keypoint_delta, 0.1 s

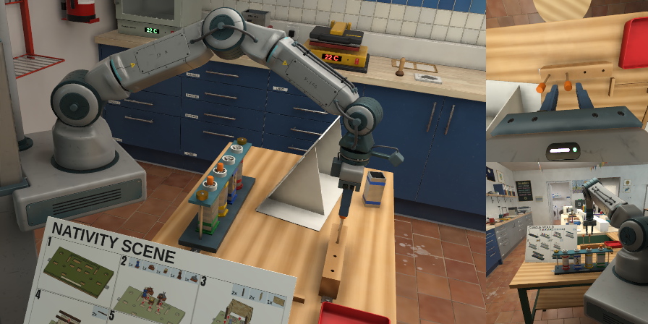R 280 554 913, 1 100 0, -27 0 -96, 34. Base. Camera 714, 3 45 89, 100 -8 0

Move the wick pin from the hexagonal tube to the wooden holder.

R480469511500499501500499501 B500500500
